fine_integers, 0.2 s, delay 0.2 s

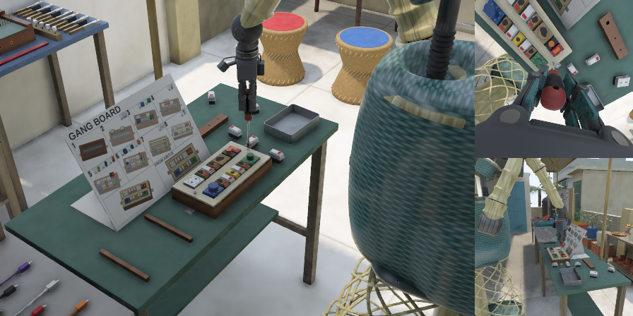R 587 -183 1023, -1 0 -100, 42 -91 -1, 30. Base. Camera -110 1146 1905, 39 -71 -59, -88 -47 -2
58700,-18314,102296,-30636,-6760,77,3043,0,0,0

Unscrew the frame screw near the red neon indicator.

58618,-18227,101749,-30628,-6781,73,30,6,1,1
